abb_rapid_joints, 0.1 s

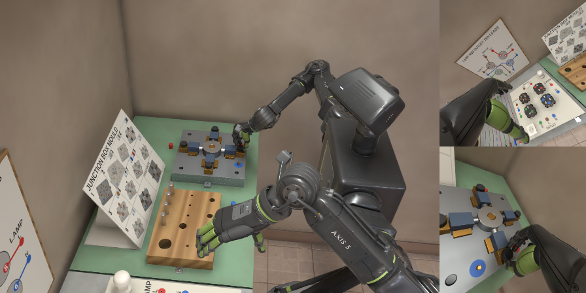R joints 102 86 -119 136 -138 87 -72, 350 -399 94, 0 0 -100, 62 -79 0, 24, tips 15 26 125, 24 66 125, 6 65 125, -10 40 66, -21 39 60. L joints 13 114 30 103 112 -88 24, 351 389 471, 0 0 -100, -100 0 0, 96, tips 15 12 123, 21 -106 124, 4 -106 125, -13 -107 122, -28 -104 102. Torso joints 424. Base. Camera 349 936 1173, 5 -77 -63, -100 -9 3
T_ROB_R: MoveAbsJ [101.5,86.1,-119.4,135.8,-138.2,87.2,-72.1], vmax, fine, tool0;
T_ROB_R: g_MoveTo 24.0;
T_ROB_R: Set_thumb [14.6,26.1,124.5];
T_ROB_R: Set_index [23.8,65.6,125.5];
T_ROB_R: Set_middle [6.4,64.5,125.3];
T_ROB_R: Set_ring [-9.8,40.2,66.2];
T_ROB_R: Set_little [-21.3,38.6,59.8];
T_ROB_L: MoveAbsJ [12.7,114.1,29.7,102.9,112.1,-88.4,23.7], vmax, fine, tool0;
T_ROB_L: g_MoveTo 96.0;
T_ROB_L: Set_thumb [15.0,12.0,123.1];
T_ROB_L: Set_index [21.1,-105.7,124.2];
T_ROB_L: Set_middle [4.0,-106.2,125.3];
T_ROB_L: Set_ring [-12.6,-106.9,121.5];
T_ROB_L: Set_little [-28.2,-104.4,102.2];
Set_torso [423.8];
Set_base [0.0,0.0,0.0];

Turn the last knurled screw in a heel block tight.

T_ROB_R: MoveAbsJ [101.2,81.6,-119.7,134.2,-135.0,92.6,-62.1], vmax, fine, tool0;
T_ROB_R: g_MoveTo 9.1;
T_ROB_R: Set_thumb [16.1,41.0,120.0];
T_ROB_R: Set_index [22.8,59.8,123.5];
T_ROB_R: Set_middle [5.9,59.4,122.8];
T_ROB_R: Set_ring [-9.8,40.2,64.1];
T_ROB_R: Set_little [-20.8,39.1,57.8];
T_ROB_L: MoveAbsJ [12.8,113.9,29.6,103.1,111.9,-88.3,23.8], vmax, fine, tool0;
Set_torso [425.1];
